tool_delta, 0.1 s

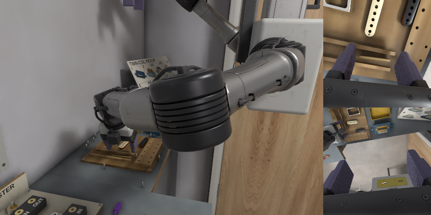R -101 -106 862, 0 100 0, 22 0 98, 94. L -117 332 626, 7 92 39, 99 0 -17, 69. Base. Camera 381, 1 31 95, 100 -3 0

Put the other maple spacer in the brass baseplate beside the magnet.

R500500500 L496500504500515500500
